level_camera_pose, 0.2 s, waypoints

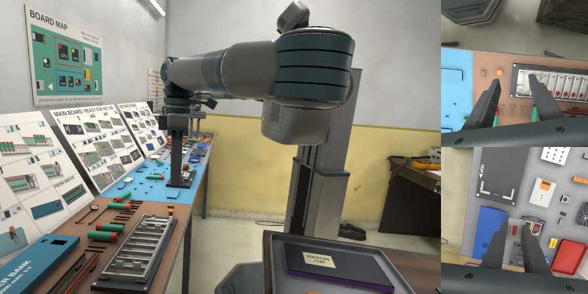R -145 277 1506, -1 100 1, -100 -1 -6, 24. L -103 219 606, 0 100 0, 21 0 -98, 50. Base. Camera 352, 2 21 98, 100 -7 0
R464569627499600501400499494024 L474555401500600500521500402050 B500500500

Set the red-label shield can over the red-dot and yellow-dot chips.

R464569606500600500400500496000
